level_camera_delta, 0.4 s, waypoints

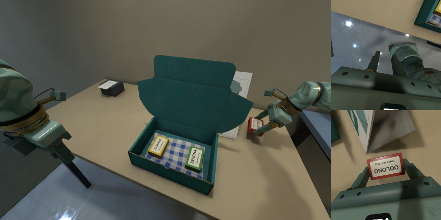R 413 403 409, -36 91 21, 50 -1 87, 89. L -270 299 190, 1 100 4, 94 0 -34, 33. Base. Head 0 38. Camera 471, 0 61 79, 100 0 0

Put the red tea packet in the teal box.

R415449387500497501498 L500500500 B500500500
